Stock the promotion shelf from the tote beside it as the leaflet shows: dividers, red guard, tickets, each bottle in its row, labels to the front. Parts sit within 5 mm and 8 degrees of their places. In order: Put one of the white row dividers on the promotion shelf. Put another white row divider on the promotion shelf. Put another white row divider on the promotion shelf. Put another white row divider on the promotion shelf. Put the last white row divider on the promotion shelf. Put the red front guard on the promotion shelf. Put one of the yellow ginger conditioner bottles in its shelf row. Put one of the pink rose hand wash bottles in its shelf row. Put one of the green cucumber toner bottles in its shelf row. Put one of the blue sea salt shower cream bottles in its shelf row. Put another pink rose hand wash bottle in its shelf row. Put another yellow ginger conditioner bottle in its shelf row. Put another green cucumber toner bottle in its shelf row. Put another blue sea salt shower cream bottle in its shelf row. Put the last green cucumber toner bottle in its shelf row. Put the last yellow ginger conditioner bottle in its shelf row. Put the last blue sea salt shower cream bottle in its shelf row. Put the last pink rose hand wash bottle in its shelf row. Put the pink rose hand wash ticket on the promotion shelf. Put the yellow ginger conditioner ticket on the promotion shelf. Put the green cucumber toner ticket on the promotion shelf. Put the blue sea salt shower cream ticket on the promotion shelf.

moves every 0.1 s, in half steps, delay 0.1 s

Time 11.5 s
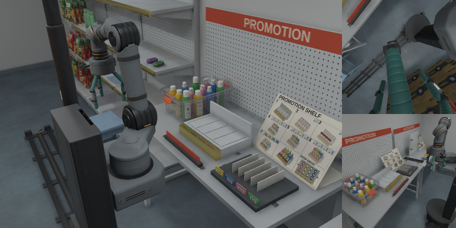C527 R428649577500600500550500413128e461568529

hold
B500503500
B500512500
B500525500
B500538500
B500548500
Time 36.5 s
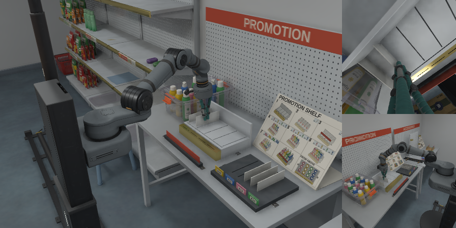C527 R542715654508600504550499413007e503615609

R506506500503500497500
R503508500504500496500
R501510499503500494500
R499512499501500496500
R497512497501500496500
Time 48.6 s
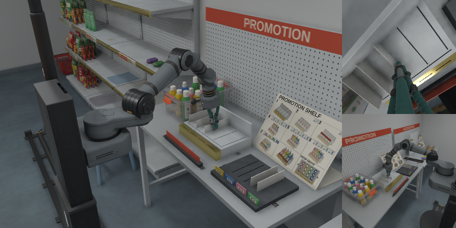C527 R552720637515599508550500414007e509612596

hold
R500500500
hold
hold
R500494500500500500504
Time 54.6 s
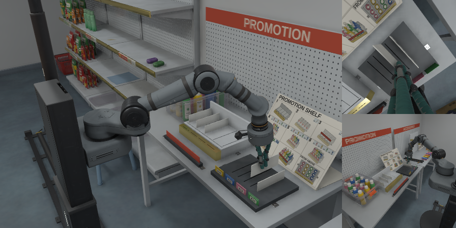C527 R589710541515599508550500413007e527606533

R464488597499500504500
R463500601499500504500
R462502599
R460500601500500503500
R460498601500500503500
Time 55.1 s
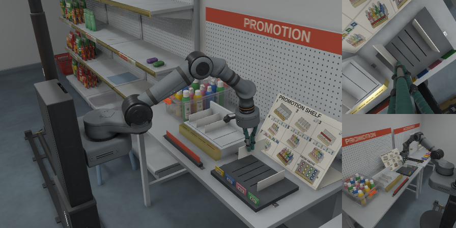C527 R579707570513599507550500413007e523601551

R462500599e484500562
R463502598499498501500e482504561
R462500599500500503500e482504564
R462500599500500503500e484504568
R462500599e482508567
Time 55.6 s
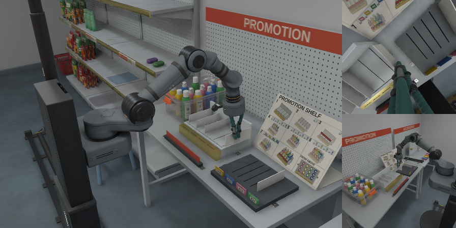C527 R569707595510599506550500413007e518601569

R463500598499500501500e481514565
R466502590
R473508577
R485520550
R497526523
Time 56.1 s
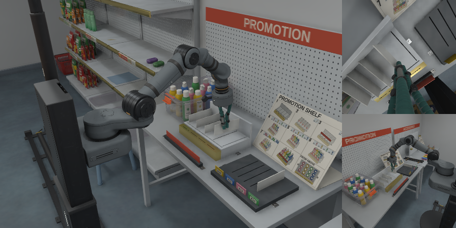C527 R561709619509599505550499413007e514606584

R503518506501500501500
hold
hold
hold
hold
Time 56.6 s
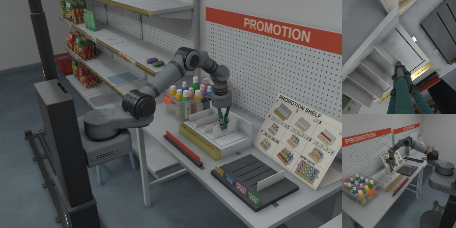C527 R561712620509599505550500413007e515608585

hold
R500506500
R500510500
R500510500499498501500
R500508500
R499506501
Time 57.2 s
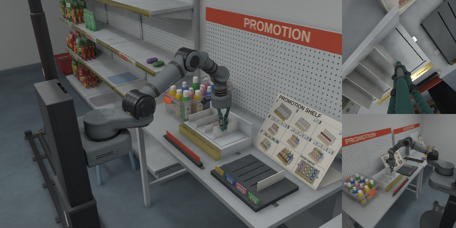C527 R561714620508600504551500414007e516609586

R499504501
R499502501
R500502503
R499502504
R499502504
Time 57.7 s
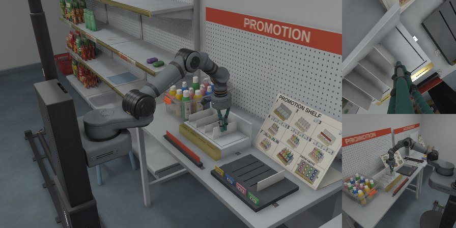C527 R561715620508600504551500414007e516610586

R500502503
R504504501
R507506501501500499500
R507506501
R504506499501500499500
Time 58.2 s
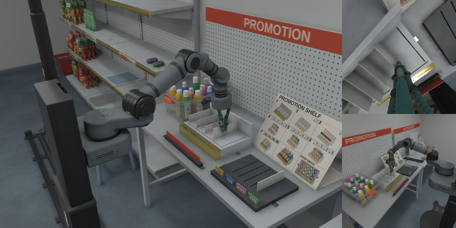C527 R561716621509600505550500414007e516611586

R503508500501500496500
R500512500503500494500
R499512499503500494500
R499510499503500497500
R499510499503500497500
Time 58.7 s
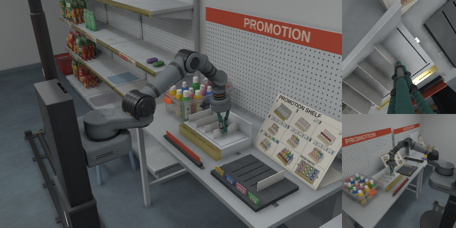C527 R561718621513599507550499414007e515610585

R499510499
R499506499
hold
hold
R499504499500500500513
hold
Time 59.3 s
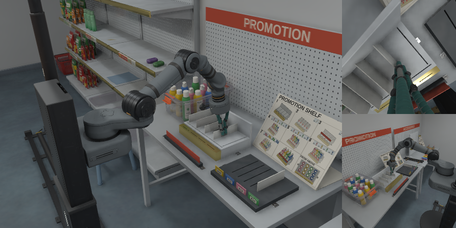C527 R561720621515599508550500414007e515610585

hold
hold
hold
hold
hold
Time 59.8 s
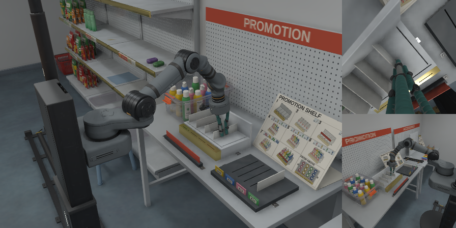C527 R561720621514599508550500414020e515610585

hold
R500494500500500500503
R500476500
R503456497500500500509
R504434490
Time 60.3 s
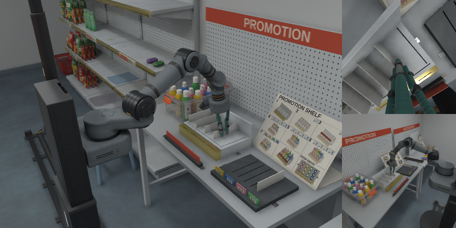C527 R561715620515599508550500414026e514607584

R510432473
R523456442
R536482412
R540496399
R538500401
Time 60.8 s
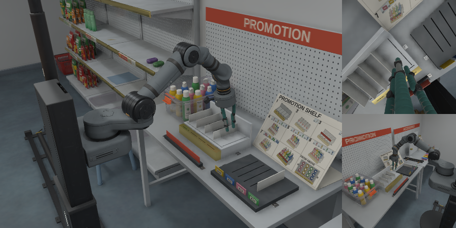C527 R568705603514599508550500414030e516599571

R537500402
R537500402
R538500401
R540500399
R538500403
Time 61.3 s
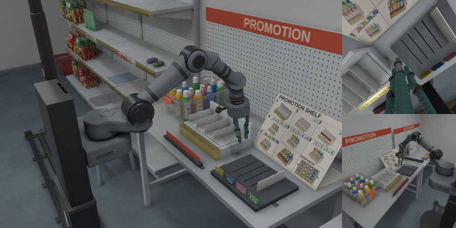C527 R578705576514599508551500414030e521599553

R540500402
R538500401
R538500401
R538500401499502499500
R538502401
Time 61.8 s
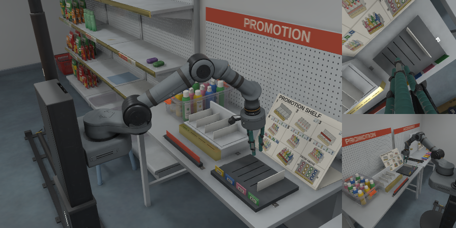C527 R589705547514599508550500413030e526604537

R538506403
R534516413
R528540435
R517554460
R508552483
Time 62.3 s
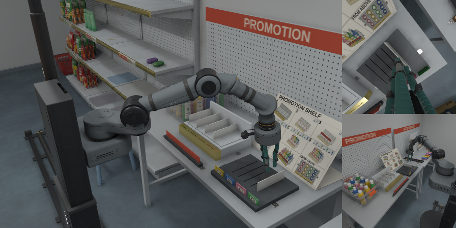C527 R595712529514599508550500413030e532615526

R504536496
R500516500
R500504500
hold
hold
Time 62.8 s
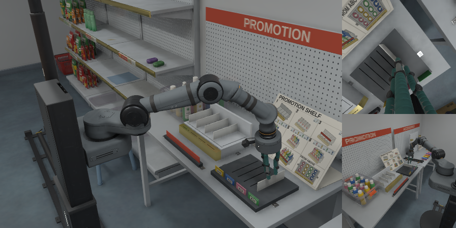C527 R596717528514599508550500413030e533618525

hold
hold
R499500501
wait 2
R499514501
R499530501
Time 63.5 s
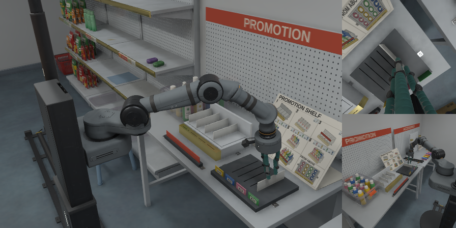C527 R596718529515599508550500413030e533618525

R501540501
R503542500
R501536499
R499528499
R500514500
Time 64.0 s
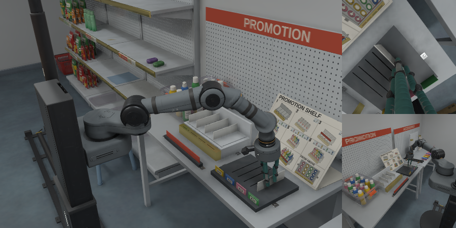C527 R596728529514599508550500413030e535625525

R500504500
hold
R500500500500500500470
hold
hold
hold
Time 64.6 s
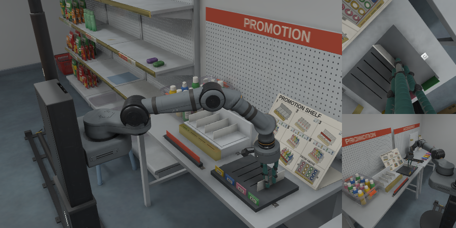C527 R596729529514599508550500413020e535626526

hold
hold
hold
hold
hold
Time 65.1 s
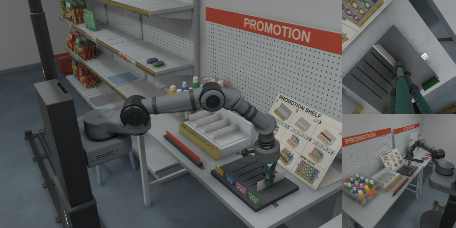C527 R596729529514599508550500413008e535626526

hold
R500480500e496494493
R500458500e490476493
R499430499
R496416507
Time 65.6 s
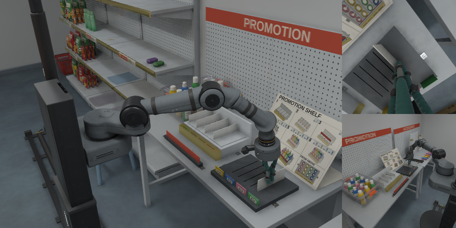C527 R596720529515599508550499413007e533620525

R486424537500500503500
R475442568
R467470591499500504500
R463490601
R462500602499500504500
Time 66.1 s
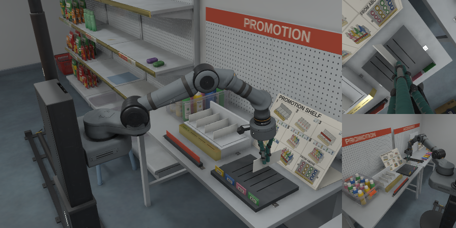C527 R590707544514599508550500413007e528607536

R462500602
R462500602499498504500
R463500604
R463500604
R462500602499500501500
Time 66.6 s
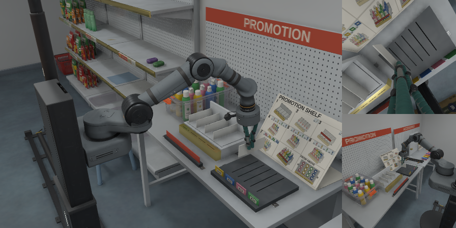C527 R580708572511599506550500414007e524603554

R462500599499500504500
R463500601
R467504594
R471508581499500501500
R486518551
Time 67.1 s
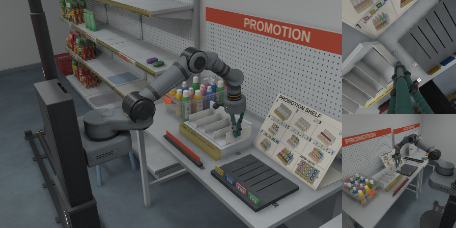C527 R570708600509600505550500414007e520605572

R497526525
R504520507
hold
hold
hold
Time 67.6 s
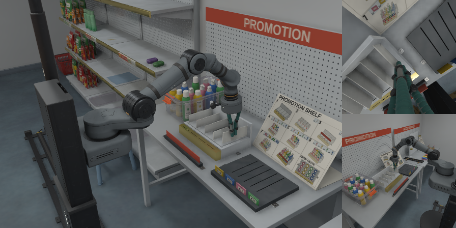C527 R570712604509600505550500413007e521608574

hold
R499504499
R499508499
R497510500501500499500
R500510500
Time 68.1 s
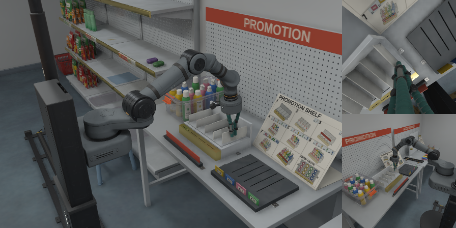C527 R570714604509599505550500414007e521608574

R500506500
R500504500
R499502501
R499502504
R499502504
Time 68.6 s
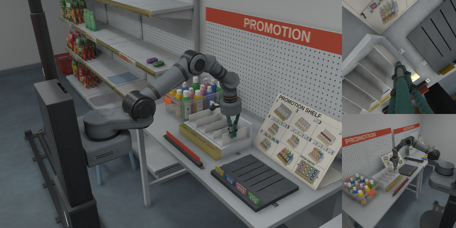C527 R570715604509599505550500413007e521609575

R499502504
R500502503
R503504500
R506506500
R507506501
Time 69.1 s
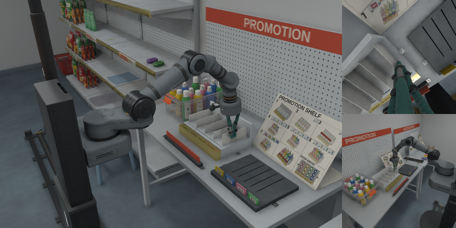C527 R570716604509599505550500413007e522610575

R504506501501500499500
R500508500503500494500
R499510499504500493500e494498489
R499510499504500496500e497502489
R499510499503500497500e497502492
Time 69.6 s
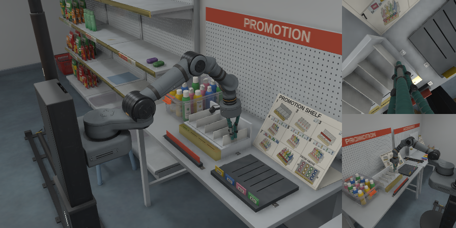C527 R571718604513599507550500414007e521610574

R499510499503500497500
R497510497
R499506499501500499500
hold
hold
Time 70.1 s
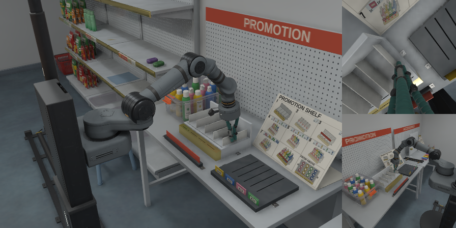C527 R570720604514599509550500413007e521610573

R500504500499500499513
hold
hold
hold
hold
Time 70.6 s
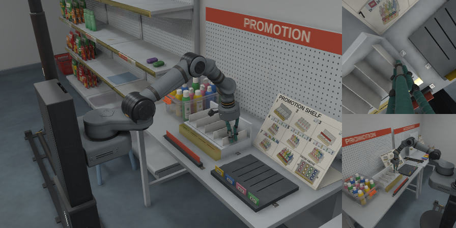C527 R570720604515599508550500413020e521611573

hold
R500492500500500500504
R500474500
R496452499500496500510
R486432500500488500500
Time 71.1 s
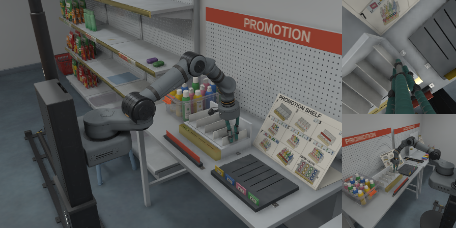C527 R570716604515599508550500414025e519607572

R466434500497474500500
R434458499493450501500
R409486501490432504500
R404498501490426504500
R402502500490426504500
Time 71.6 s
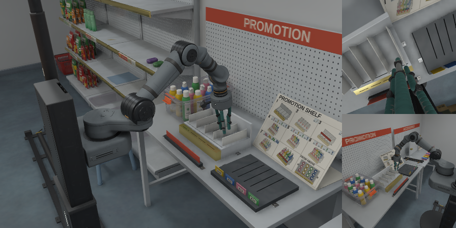C527 R555705604511599509581497442030e509594569

R401502498490426504500
R400500500490424504500
R401500498490424504500
R401504498490426504500
R402512500489426506500
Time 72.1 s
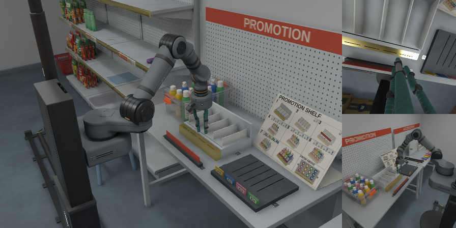C527 R526705604503600505599497515030e498588571

R415526501490434504500
R441550501494454503500
R467562499497476503500
R487554499497490503500
R496536499
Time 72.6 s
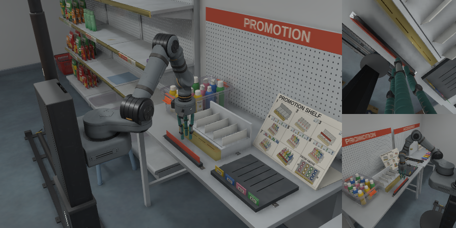C527 R512716604500600500587500550030e495593579

R500516500
hold
hold
hold
R500516500
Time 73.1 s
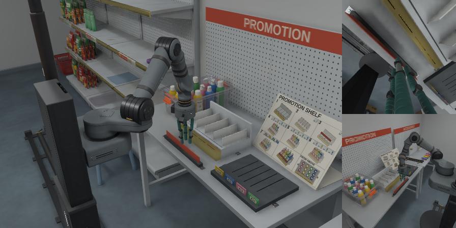C527 R512719604499600499586501550030e496594580

R503530500e506526503
R503538500e509532508
R500540500
R499536501
R500528500
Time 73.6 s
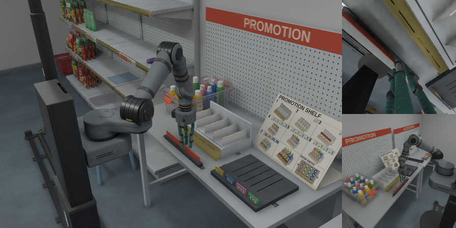C527 R512728604499600499586501550030e498602583

R501514499
R501504499
R500500500
R500500500501500499470
R500500500
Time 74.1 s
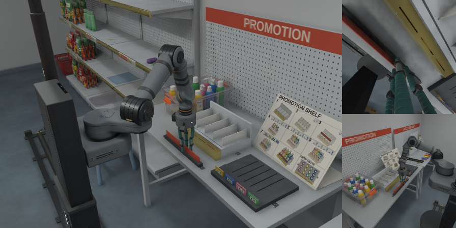C527 R512731604499600500587501550030e499603584

R500500500500500500500
hold
hold
hold
hold
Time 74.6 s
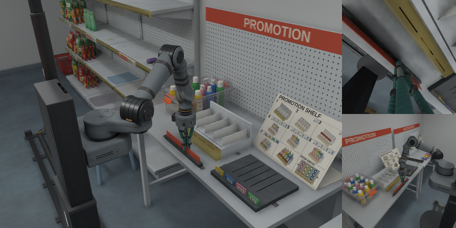C527 R512731604500600500587501550008e499603584

hold
hold
hold
R500480500
R500456500
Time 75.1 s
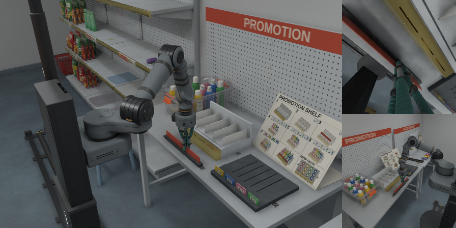C527 R512730604500600500587501550007e498602583

R501430501
R509418506
R534428522500500503500
R564450540
R584476554503500503500
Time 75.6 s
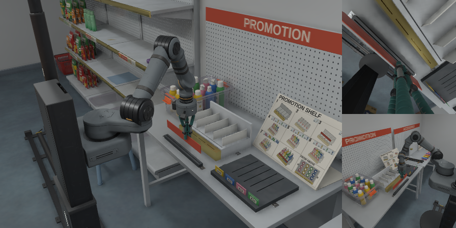C527 R517712607499600500586501550007e498592578

R591494558504500501500
R587502554
R577506547504500499500
R550516532
R528524517
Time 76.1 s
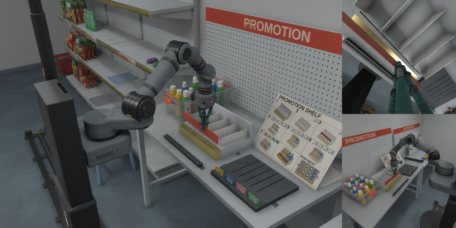C527 R539711621497600503586502550007e509603586

R511518506
hold
hold
hold
hold
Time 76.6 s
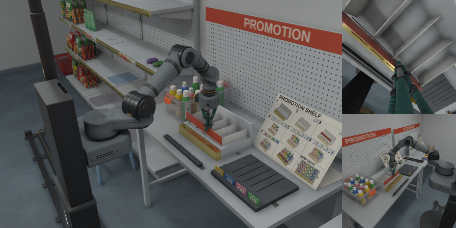C527 R541714622498600503586500550007e510605586

R500504500
R500510500
R500510500501500499500
R501508501
R499504499
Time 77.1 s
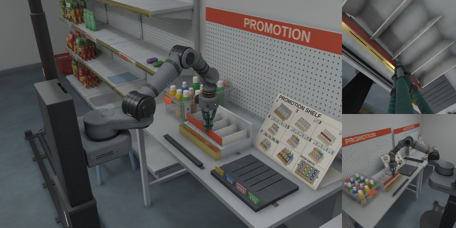C527 R541716622498600504586500550007e510606587

R499504499
R497502497
R497502497
R497502497
R497502497
